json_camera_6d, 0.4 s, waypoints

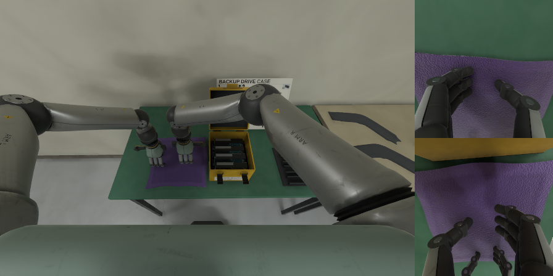R -103 91 787, 0 56 83, 2 83 -56, 40, tips 0 -30 145, 23 28 147, 0 28 147, -23 28 147. L -255 112 819, -1 57 82, 0 -82 57, 39, tips 0 29 144, 23 -28 146, 0 -28 146, -23 -28 146. Base. Head 0 55. Camera 1555, 0 -57 -82
{"right": {"position": [-0.103, 0.091, 0.787], "rotation": [1.000, -0.017, 0.007, 0.018, 0.831, -0.556], "gripper": 0.040, "thumb": [0.000, -0.030, 0.145], "index": [0.023, 0.028, 0.147], "middle": [0.000, 0.028, 0.147], "ring": [-0.023, 0.028, 0.147]}, "left": {"position": [-0.255, 0.112, 0.819], "rotation": [-1.000, -0.003, -0.006, -0.001, -0.819, 0.573], "gripper": 0.039, "thumb": [0.000, 0.029, 0.144], "index": [0.023, -0.028, 0.146], "middle": [0.000, -0.028, 0.146], "ring": [-0.023, -0.028, 0.146]}, "base": [0.000, 0.000, 0.000], "head": [0.001, 0.960]}

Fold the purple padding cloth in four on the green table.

{"right": {"position": [-0.104, 0.090, 0.790], "rotation": [1.000, -0.017, 0.006, 0.018, 0.829, -0.558], "gripper": 0.040, "thumb": [0.000, -0.030, 0.145], "index": [0.023, 0.028, 0.147], "middle": [0.000, 0.027, 0.147], "ring": [-0.023, 0.028, 0.147]}, "left": {"position": [-0.255, 0.114, 0.822], "rotation": [-1.000, -0.002, -0.005, -0.001, -0.818, 0.575], "gripper": 0.029, "thumb": [0.000, 0.023, 0.145], "index": [0.023, -0.023, 0.147], "middle": [0.000, -0.023, 0.146], "ring": [-0.023, -0.024, 0.147]}, "base": [0.000, 0.000, -0.001], "head": [0.000, 0.960]}
